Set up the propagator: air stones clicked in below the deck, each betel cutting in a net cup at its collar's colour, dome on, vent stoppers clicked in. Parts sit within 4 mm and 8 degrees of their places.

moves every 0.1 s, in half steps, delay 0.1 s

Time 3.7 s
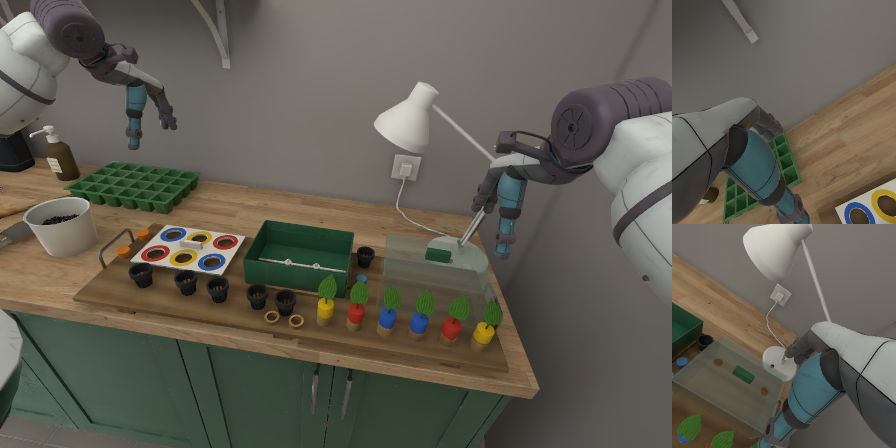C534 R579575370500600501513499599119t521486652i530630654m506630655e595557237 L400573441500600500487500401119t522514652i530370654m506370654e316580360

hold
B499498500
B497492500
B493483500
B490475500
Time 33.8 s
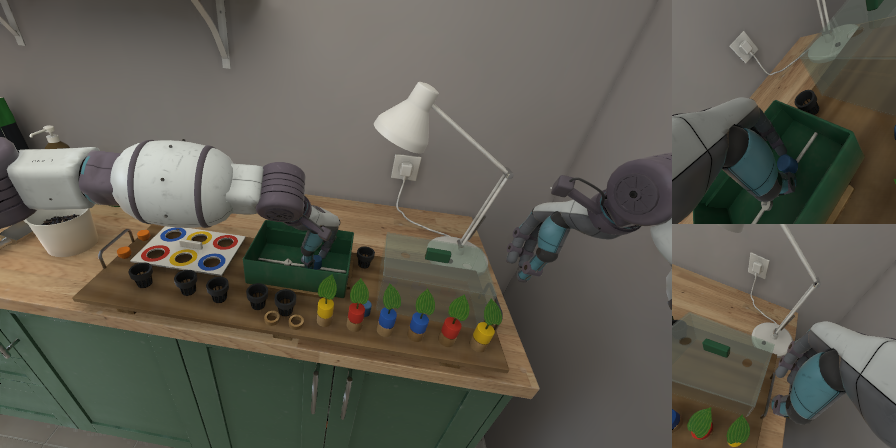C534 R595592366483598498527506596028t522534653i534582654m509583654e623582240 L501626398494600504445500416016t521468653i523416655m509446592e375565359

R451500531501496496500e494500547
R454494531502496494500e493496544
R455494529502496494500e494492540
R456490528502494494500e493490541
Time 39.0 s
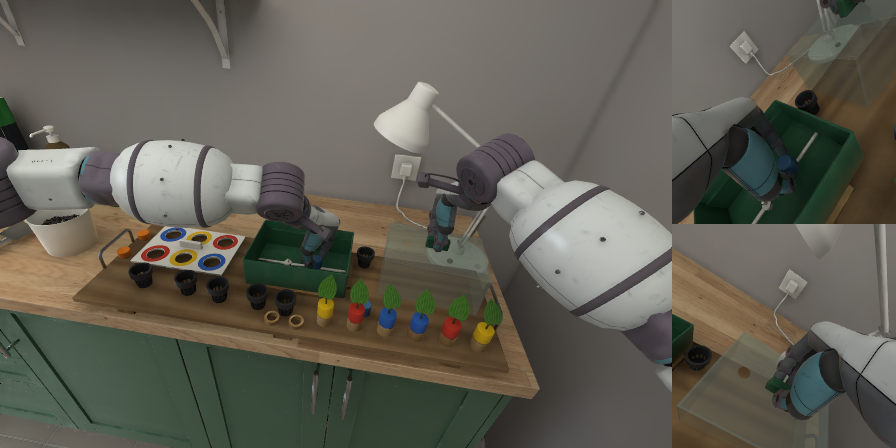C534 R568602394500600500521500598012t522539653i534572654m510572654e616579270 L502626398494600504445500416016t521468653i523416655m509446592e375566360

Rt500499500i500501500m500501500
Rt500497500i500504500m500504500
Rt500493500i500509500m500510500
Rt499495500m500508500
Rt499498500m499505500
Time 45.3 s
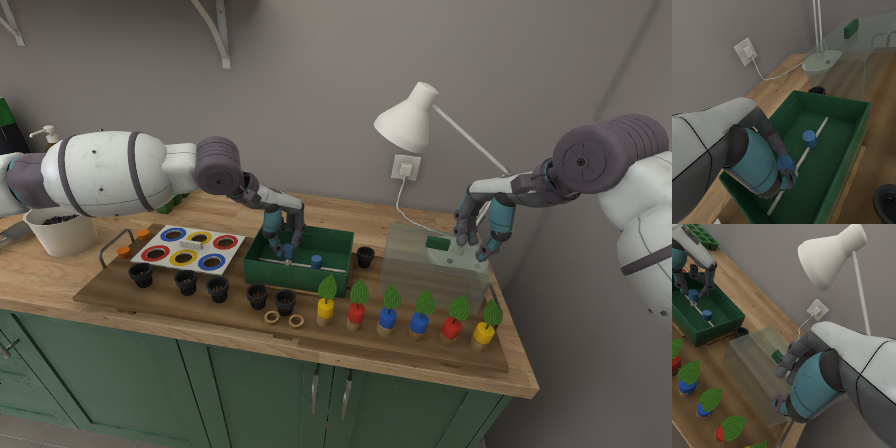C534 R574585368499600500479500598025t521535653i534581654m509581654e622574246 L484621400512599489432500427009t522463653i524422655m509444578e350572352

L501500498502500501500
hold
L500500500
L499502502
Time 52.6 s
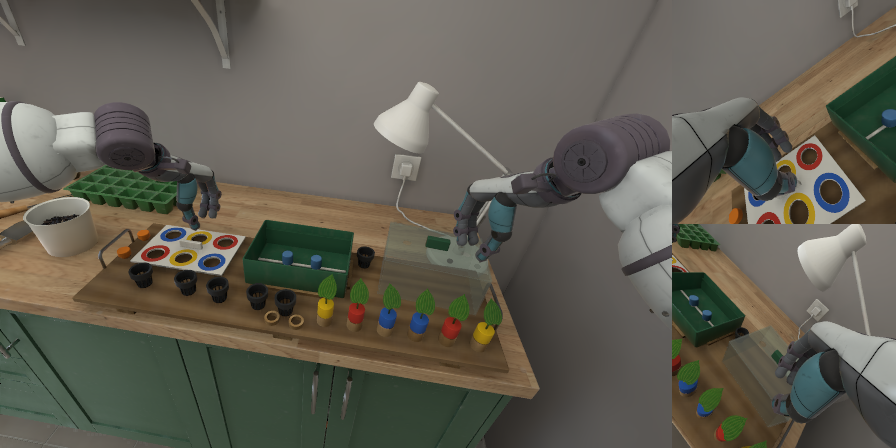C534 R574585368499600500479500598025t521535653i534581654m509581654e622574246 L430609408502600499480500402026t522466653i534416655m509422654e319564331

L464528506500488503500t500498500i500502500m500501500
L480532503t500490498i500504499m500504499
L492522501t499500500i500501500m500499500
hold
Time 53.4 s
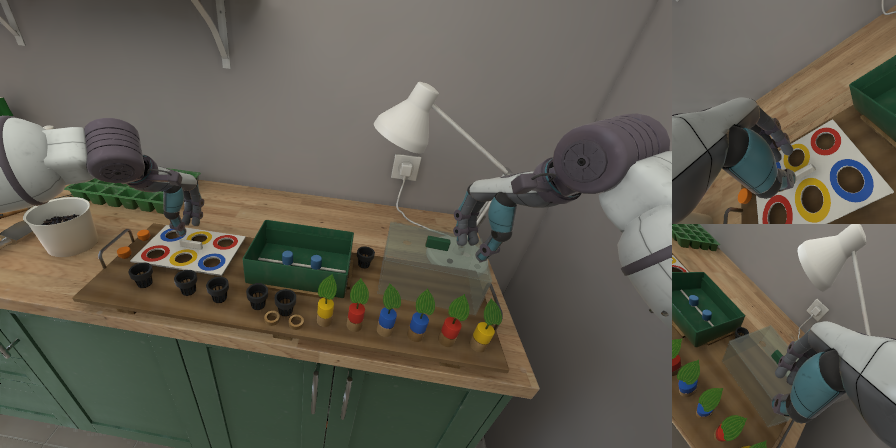C534 R574585368499600500479500598025t521535653i534581654m509581654e622574246 L423615409501600500487500401022t521463653i534421655m509421654e316566329

L506546495
L506554495500502500500
L502548497t500498500i500502500m500502500e502512501
L501530498t500495500i500505500m500505500e500504500
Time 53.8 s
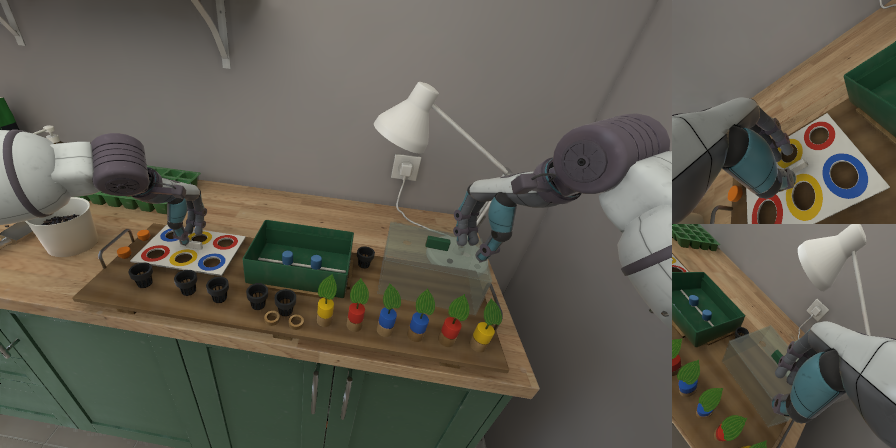C534 R574585368499600500479500598025t521535653i534581654m509581654e622574246 L424624408500600500486500401022t521463653i534421655m509421654e316570329

L500512500t500495500i500505500
L500504500t500495500i500505500m500505500
Lt500496500i500505500m500505500
Lt500496500i500505500m500505500
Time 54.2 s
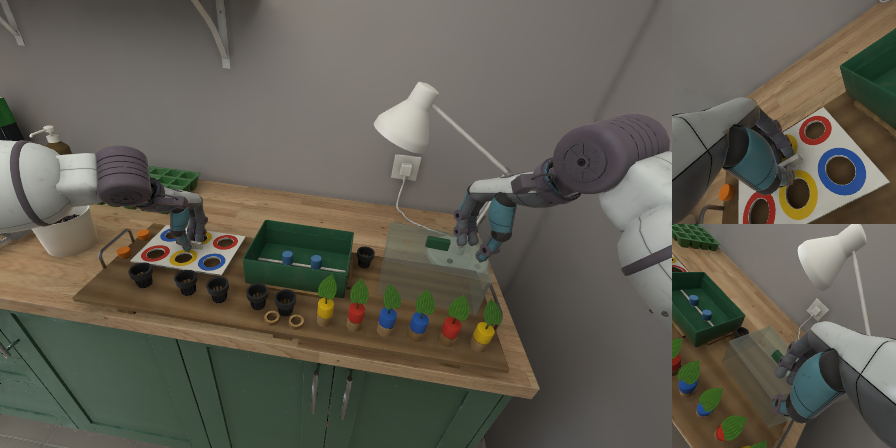C534 R574585368499600500479500598025t521535653i534581654m509581654e622574246 L425627408501600500486500401010t522458653i534427655m509427655e316570329

Lt500496500i500506500m500505500
Lt500499500i500501500m500501500
L500498500t500493497i499503498m500503498
L500494500t501486495i498506497m499505497
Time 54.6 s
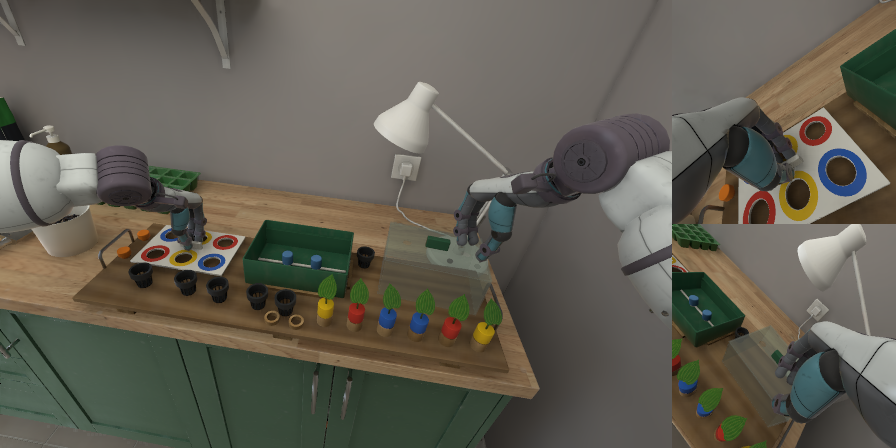C534 R574585368499600500479500598025t521535653i534581654m509581654e622574246 L425627408501600500486500401005t522456654i534430655m509430655e316570329

L500474500t502482494i498508497m499508496
L501450498t502484494
L512422496t502484495i499509497
L529408494e523458519
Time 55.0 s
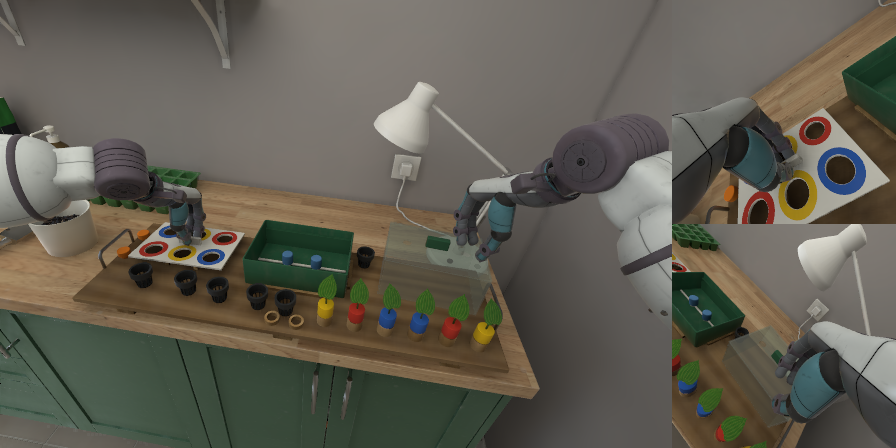C534 R574585368499600500479500598025t521535653i534581654m509581654e622574246 L425620408501600500486500401003t522453652i533430655m509430654e317567330

L557414492e540456530
L581436489e558460543
L598466486e571474552
L605482486e581476555
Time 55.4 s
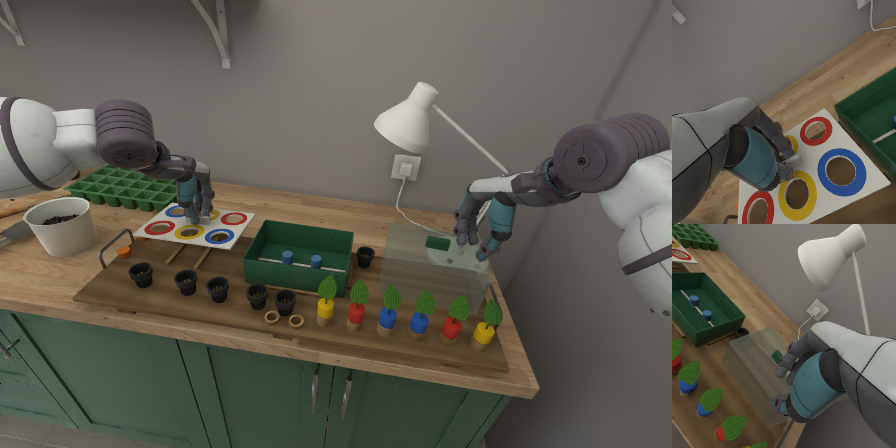C534 R574585368499600500479500598025t521535653i534581654m509581654e622574246 L437605406501600500486500401003t522454653i534431655m509430654e328559337

L608492486e582484553
L606494485e583484549
L592498484e574490540
L573494490e558488529
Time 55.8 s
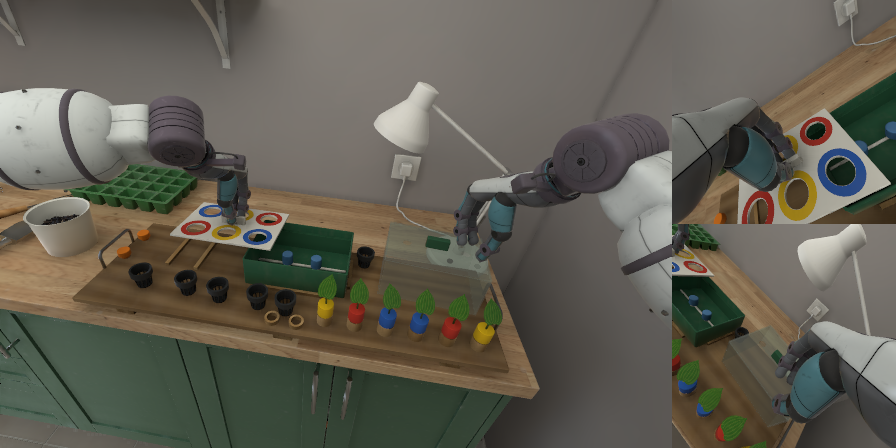C534 R574585368499600500479500598025t521535653i534581654m509581654e622574246 L459603403500600500486500401003t522454653i534431655m509430654e344556347

L541496494
hold
hold
hold
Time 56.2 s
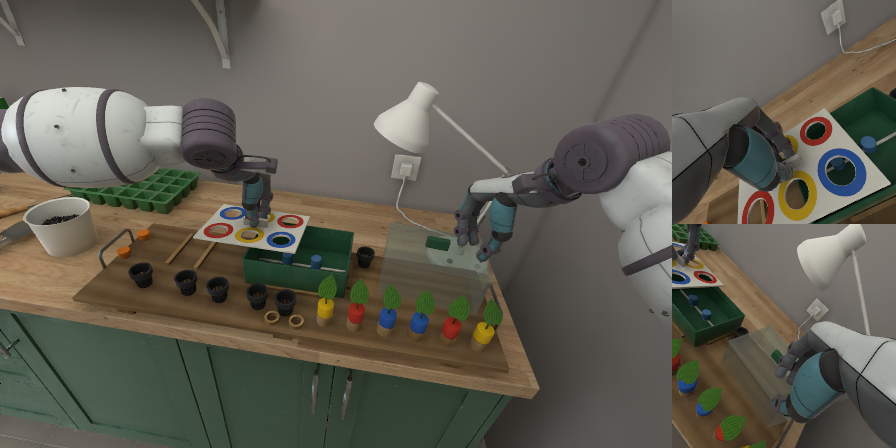C534 R574585368499600500479500598025t521535653i534581654m509581654e622574246 L466603402500600500486500401003t522454653i534431655m509430654e349555349

L526500498501500498500
L555500495504500498500
L579500492507500497500e563494525
L586500492510498497500e570492525
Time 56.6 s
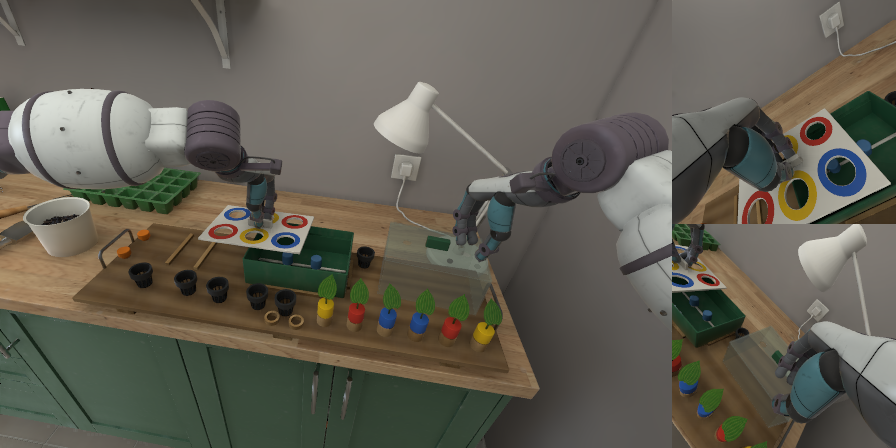C534 R574585368499600500479500598025t521535653i534581654m509581654e622574246 L473603401502600501486502401003t522454653i534431655m509430654e356555353

L589500492510498497500e578494525
L585504491510498497500e573496522
L565516495e554504516
L541530497504500498500e536510511
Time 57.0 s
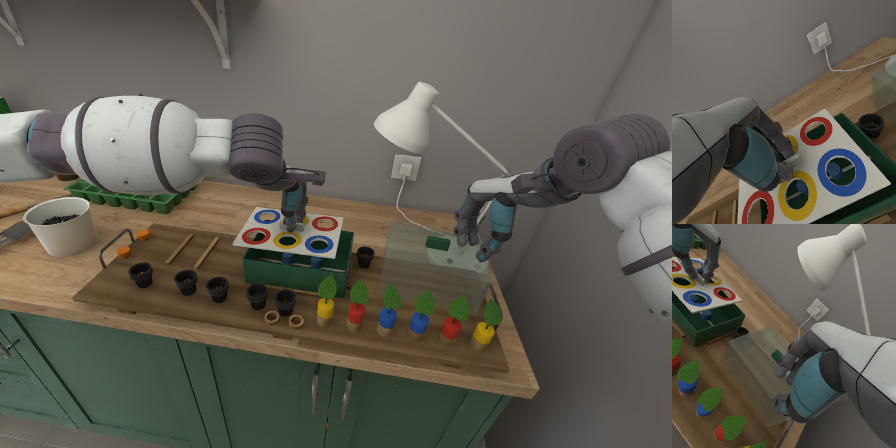C534 R574585368499600500479500598025t521535653i534581654m509581654e622574246 L491603400503600508487508401003t522454653i534431655m509430654e371554357

L518532498e517518507
L503524500e500514503
L490516493
L485506490
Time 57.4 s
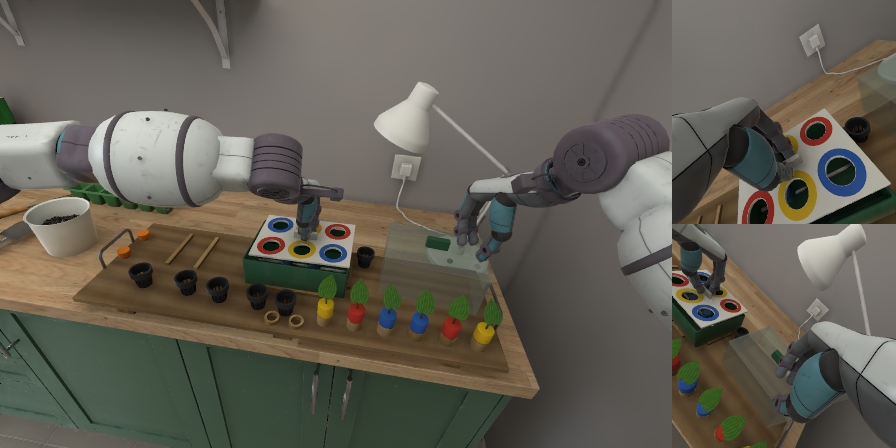C534 R574585368499600500479500598025t521535653i534581654m509581654e622574246 L494609400504600508487509401003t522454653i534431655m509430654e372557358

L490510493499500502500
L498518499497500505500
L503526502493500507500
L504528505493500507500
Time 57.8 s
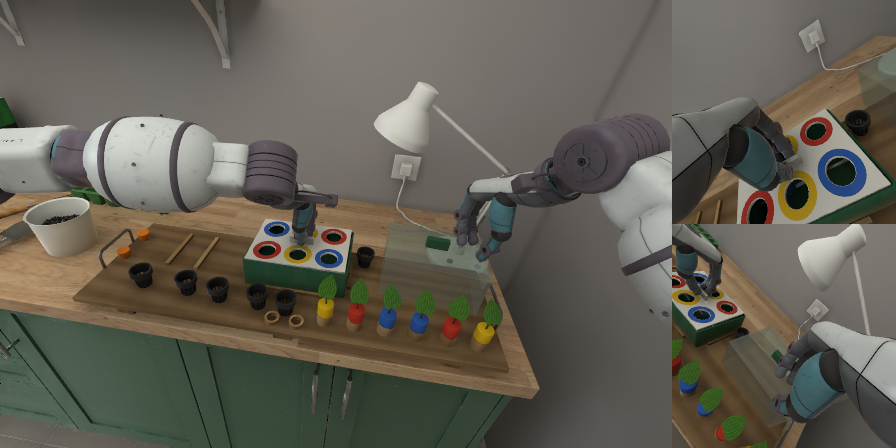C534 R574585368499600500479500598025t521535653i534581654m509581654e622574246 L493612399502600507487507401003t522454653i534431655m509430654e373558358

L502518504
hold
hold
hold
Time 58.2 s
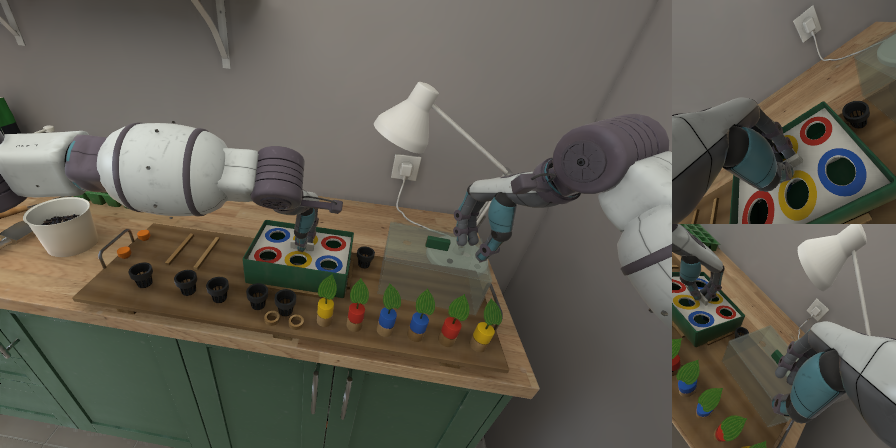C534 R574585368499600500479500598025t521535653i534581654m509581654e622574246 L493616399500600504487504401003t522454653i534431655m509430654e374559359

Lt501488496i498507498m499506497
L502500501t500496499i499502499m500502499
L500502500t500501500i500499500m500499500
hold
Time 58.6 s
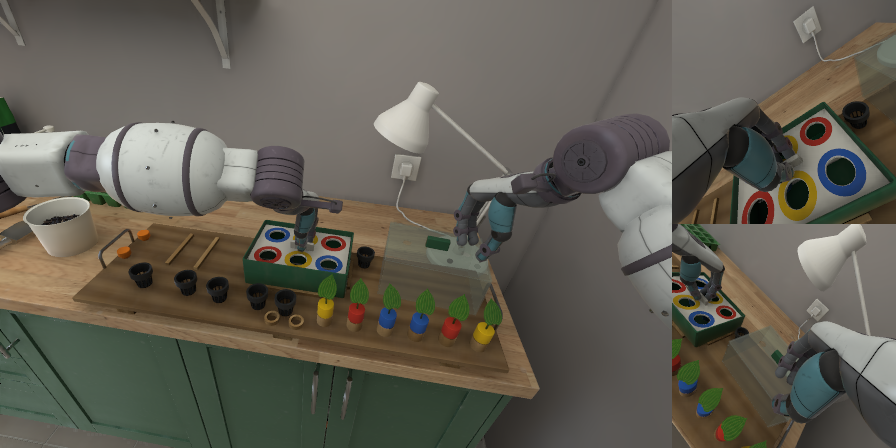C534 R574585368499600500479500598025t521535653i534581654m509581654e622574246 L493616399500600504487504401005t521455653i534430655m509429655e374560359

Li500499500m500499500
Lt500501500
Lt500503500i500497500m500497500
Lt500506500i500494500m500495500
hold
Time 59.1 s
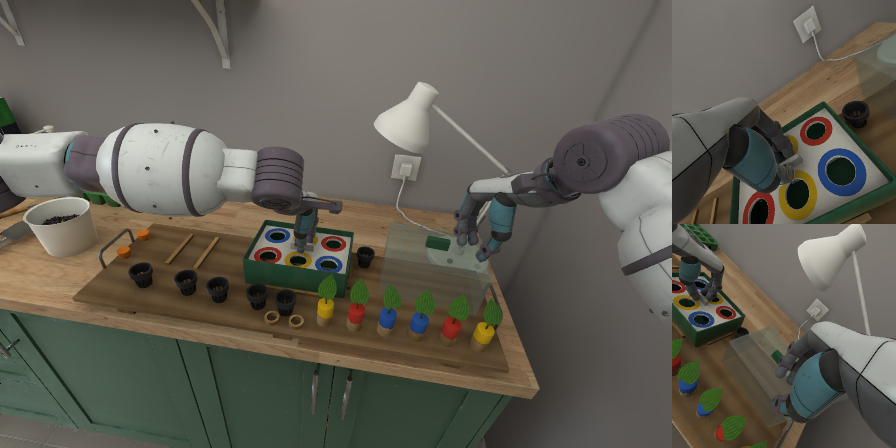C534 R574585368499600500479500598025t521535653i534581654m509581654e622574246 L493616399500600504487504401012t521459653i534426655m509426655e374560359

Lt500503500i500497500
hold
hold
L500486500
L500472500e501482498
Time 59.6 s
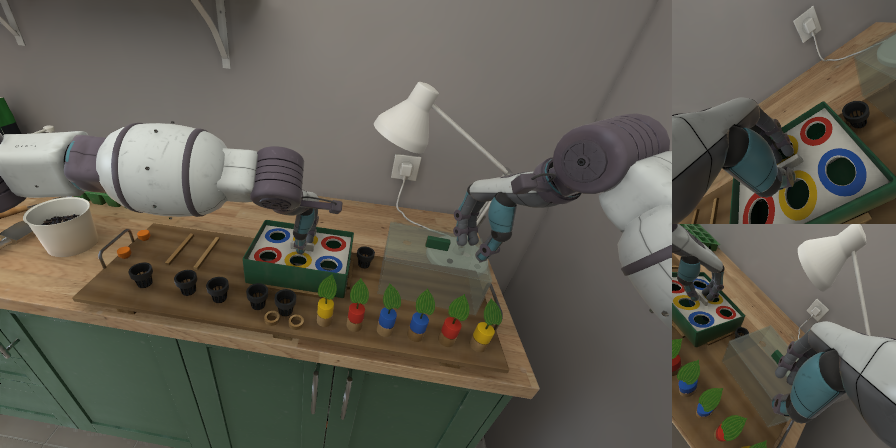C534 R574585368499600500479500598025t521535653i534581654m509581654e622574246 L493615399500600504487504401018t521461653i534423655m509423655e374559359

L500462500e501474496
L501466498
L501482498
L502490501
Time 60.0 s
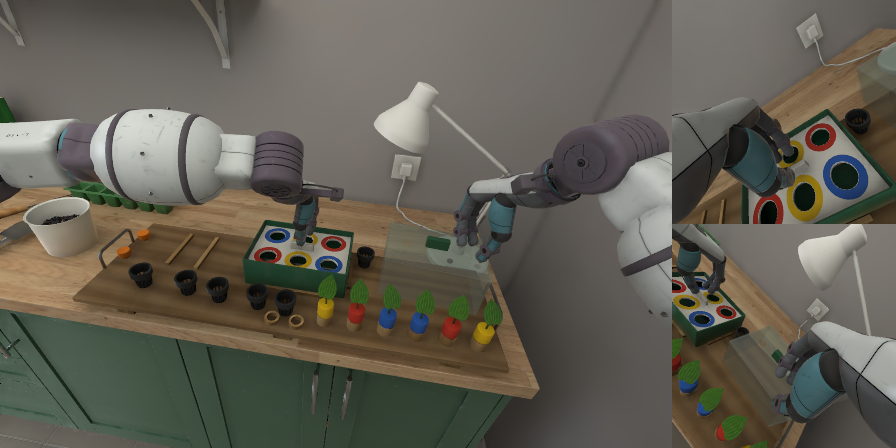C534 R574585368499600500479500598025t521535653i534581654m509581654e622575246 L493608399500600505487505401018t521461653i534423655m509423655e374555358

hold
hold
hold
Lt500506502i500492502m500503497
Lt499521503i497475503m498517482
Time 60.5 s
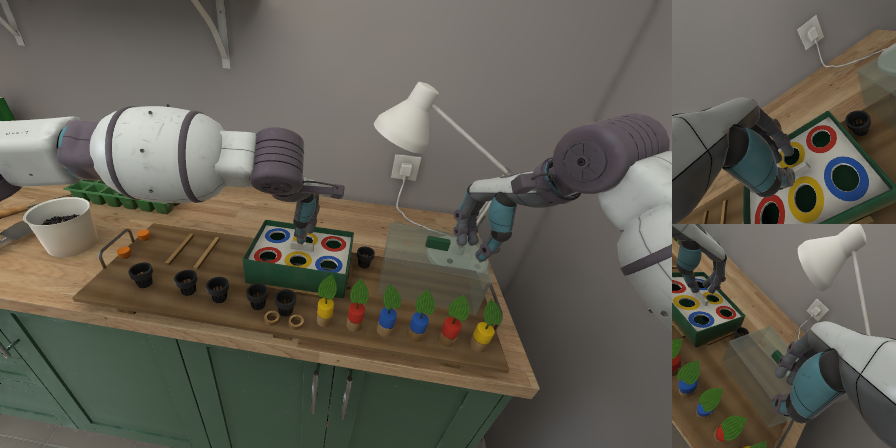C534 R574585368499600500479500598025t521535653i534581654m509581654e622575246 L493608399500600504487504401020t521463654i534421655m509424654e374555358

Lt500538501i494461501m498524459
Lt501539498i491461496m500516450
Lt501531496i493473495m501505464
Li494487496m501500484
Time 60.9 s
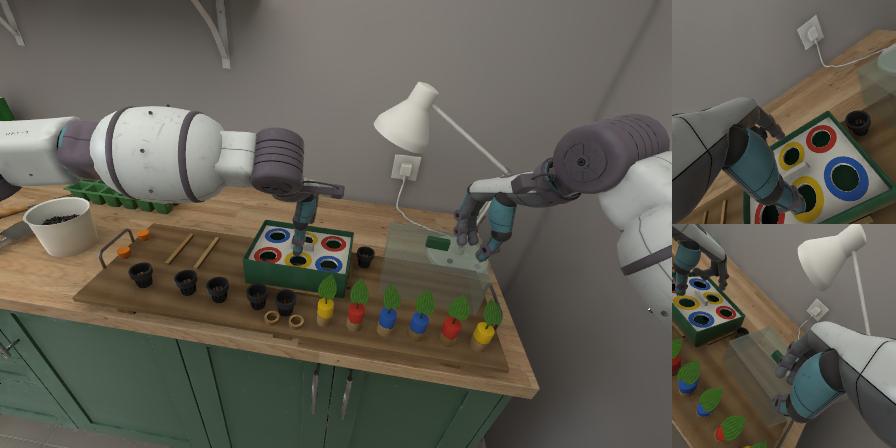C534 R574585368499600500479500598025t521535653i534581654m509581654e622575246 L493608399500600504487504401075t522506654i525375654m508447601e374555358

Lt500508498m501500494
Lm500499496
hold
L498500496498502499500t500497501i499510502
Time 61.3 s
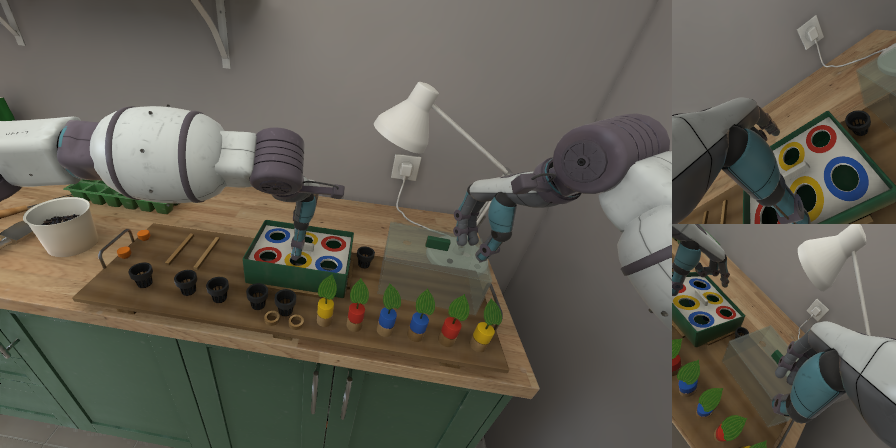C534 R574585368499600500479500598025t521535653i534581654m509581654e622575246 L493608399500600504487504401085t522514652i522370653m508446594e374555358

L495498487498508499500t500494501i500513502
L490496476500514500500t500491501i500514501
L487494464500520500500t500490500i500511500
L483492454500524500500t500490500i500510500e459496488
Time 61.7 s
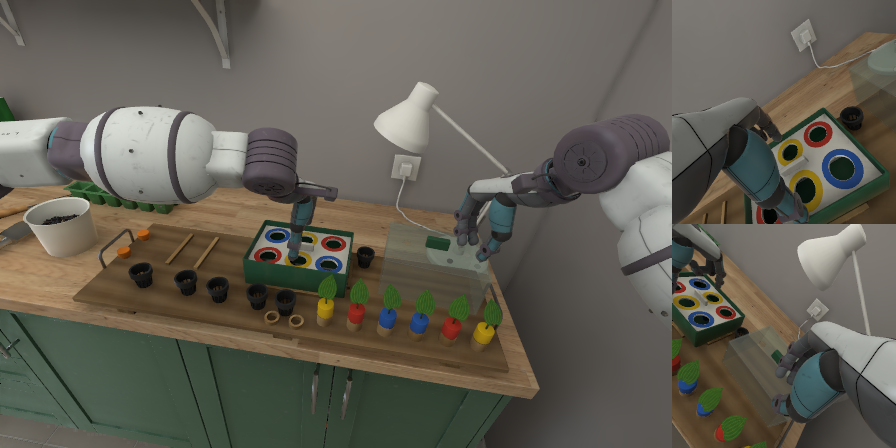C534 R574585368499600500479500598025t521535653i534581654m509581654e622575246 L492608394500600504478504403067t522504653i522388654m508446593e369556357

L481492450500528500500t500490500i500510500e452496485
L480492449498530499500t500490500i500510500e450502484
L479496446497530500500t500489500i500511500e450504484
L479490446497530500500t500489500i500505500
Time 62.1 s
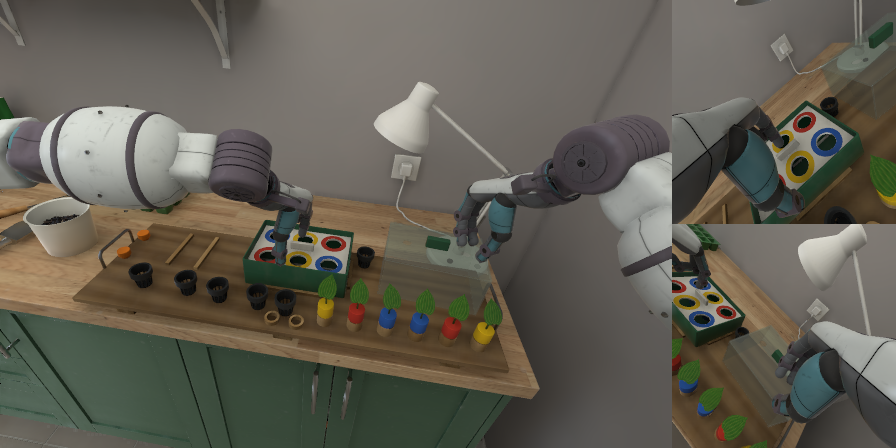C534 R574585368499600500479500598025t521535653i534581654m509581654e622574246 L488606384501600504459504409047t522491653i522401654m508446593e360556354

L480490445498532499500t500489500i500505500
L479492446498530499500t499500500i500501500
L480492452497528500500t500498500i500506500m500500498
L486494458497524500500t500499500i500502500m501500500
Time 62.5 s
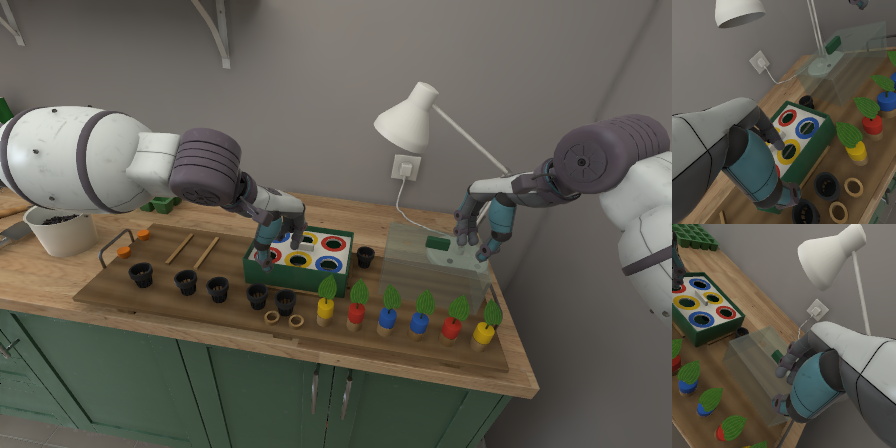C534 R574585368499600500479500598025t521535653i534581654m509581654e622574246 L484604373502600504440504420038t521484653i522405655m508446593e350557351

L487496466497520500500t500495500e470498486
L491496474498516499500t500495500
Lt500499500i500502500
Lt500496500i500505500m500500498
